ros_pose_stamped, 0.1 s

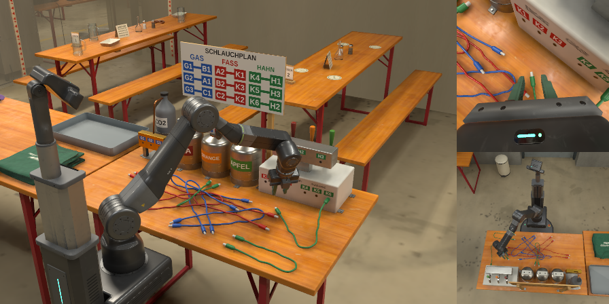R 621 -314 100, 31 29 -91, 69 -72 1, 34. Base. Camera -946 -1061 1099, 76 48 -43, 53 -85 -1
pose: {position: {x: 0.6207, y: -0.3141, z: 0.1003}, orientation: {x: -0.905, y: -0.365, z: -0.203, w: 0.076}}
gripper: {position: 0.0341}
base: {forward: 0.0000, left: 0.0000, turn_left: 0.000}

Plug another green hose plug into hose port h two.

pose: {position: {x: 0.6198, y: -0.3065, z: 0.0922}, orientation: {x: -0.899, y: -0.379, z: -0.202, w: 0.084}}
base: {forward: 0.0001, left: 0.0000, turn_left: 0.000}
